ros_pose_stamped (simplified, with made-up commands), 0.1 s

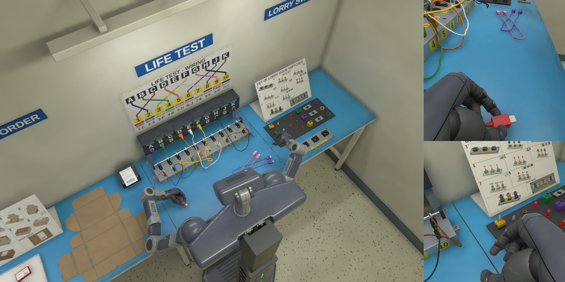R 395 -511 175, 50 41 -76, 64 -77 0, 12, tips 15 28 124, 15 66 125, 7 43 74, -10 40 66, -21 39 60. L 414 141 33, -59 -26 -76, -41 91 0, 4, tips 15 -33 124, 16 -60 125, 6 -44 65, -10 -41 57, -21 -40 52. Base. Camera -354 318 1855, 48 -25 -84, -53 -85 -5
right_pose: {position: {x: 0.3953, y: -0.5108, z: 0.1753}, orientation: {x: -0.884, y: -0.317, z: -0.323, w: 0.116}}
right_gripper: {position: 0.0116}
right_thumb: {thumb_x: 0.0147, thumb_y: 0.0281, thumb_z: 0.1240}
right_index: {index_x: 0.0150, index_y: 0.0664, index_z: 0.1255}
right_middle: {middle_x: 0.0065, middle_y: 0.0432, middle_z: 0.0736}
right_ring: {ring_x: -0.0098, ring_y: 0.0404, ring_z: 0.0661}
right_little: {little_x: -0.0211, little_y: 0.0389, little_z: 0.0597}
left_pose: {position: {x: 0.4143, y: 0.1408, z: 0.0330}, orientation: {x: 0.198, y: -0.918, z: 0.071, w: 0.336}}
left_gripper: {position: 0.0036}
left_thumb: {thumb_x: 0.0150, thumb_y: -0.0333, thumb_z: 0.1240}
left_index: {index_x: 0.0162, index_y: -0.0597, index_z: 0.1251}
left_middle: {middle_x: 0.0064, middle_y: -0.0442, middle_z: 0.0654}
left_ring: {ring_x: -0.0095, ring_y: -0.0408, ring_z: 0.0574}
left_little: {little_x: -0.0211, little_y: -0.0401, little_z: 0.0524}
base: {forward: 0.0000, left: 0.0000, turn_left: 0.000}

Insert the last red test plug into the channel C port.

right_pose: {position: {x: 0.3952, y: -0.5108, z: 0.1754}, orientation: {x: -0.884, y: -0.317, z: -0.323, w: 0.117}}
right_gripper: {position: 0.0110}
right_thumb: {thumb_x: 0.0140, thumb_y: 0.0287, thumb_z: 0.1236}
right_index: {index_x: 0.0149, index_y: 0.0660, index_z: 0.1255}
right_middle: {middle_x: 0.0065, middle_y: 0.0433, middle_z: 0.0738}
right_ring: {ring_x: -0.0099, ring_y: 0.0404, ring_z: 0.0661}
right_little: {little_x: -0.0208, little_y: 0.0389, little_z: 0.0597}
left_pose: {position: {x: 0.4148, y: 0.1388, z: 0.0684}, orientation: {x: 0.222, y: -0.912, z: 0.080, w: 0.335}}
left_gripper: {position: 0.0000}
left_thumb: {thumb_x: 0.0171, thumb_y: -0.0500, thumb_z: 0.1184}
left_index: {index_x: 0.0189, index_y: -0.0438, index_z: 0.1191}
left_middle: {middle_x: 0.0064, middle_y: -0.0452, middle_z: 0.0624}
left_ring: {ring_x: -0.0105, ring_y: -0.0418, ring_z: 0.0564}
left_little: {little_x: -0.0211, little_y: -0.0411, little_z: 0.0514}
base: {forward: 0.0000, left: 0.0001, turn_left: 0.000}
